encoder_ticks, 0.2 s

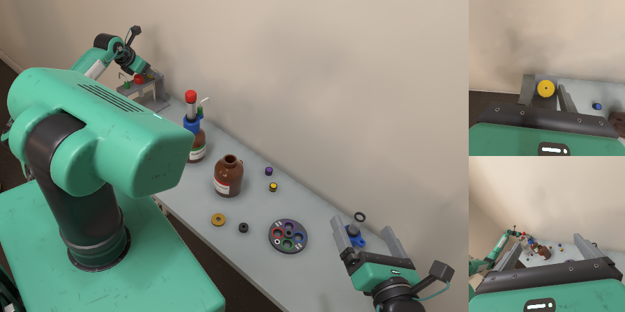R joints 18 21 6 139 -102 73 6, 474 -146 1161, 49 87 -9, 79 -49 -36, 110. L joints -12 59 37 84 -112 66 -18, 506 781 948, 66 9 -74, 13 -99 -1, 46. Torso joints 643. Base. Camera 16 -303 1768, 44 53 -73, 80 -59 6
2254,2288,2121,3626,892,2878,2119,110,1911,2724,2464,3006,776,2798,1847,46,643,0,0,2048

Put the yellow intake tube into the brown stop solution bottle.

2254,2288,2121,3626,892,2878,2119,110,1912,2725,2464,3005,776,2799,1848,6,643,0,0,2048
